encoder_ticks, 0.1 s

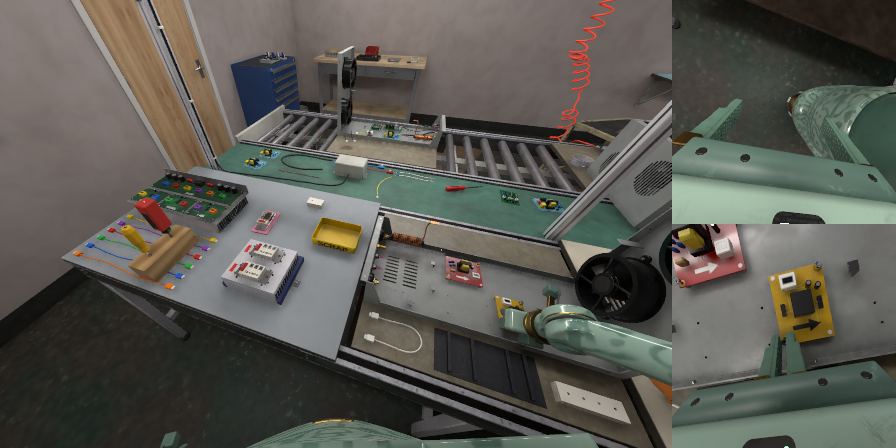R joints 1 76 -42 105 42 -46 -97, 345 -481 843, 40 -14 -91, -34 -94 0, 8. L joints -16 55 -63 92 -28 -33 -80, 111 325 674, 37 -11 -92, -26 -97 1, 110. Torso joints 431. Base. Head -2 45. Camera 119 -3 1471, 71 -2 -71, -3 -100 0
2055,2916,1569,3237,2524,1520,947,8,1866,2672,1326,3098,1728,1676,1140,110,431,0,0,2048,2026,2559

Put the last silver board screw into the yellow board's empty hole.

2054,2916,1568,3235,2521,1523,946,4,1866,2672,1326,3098,1728,1676,1140,110,431,0,0,2048,2026,2559
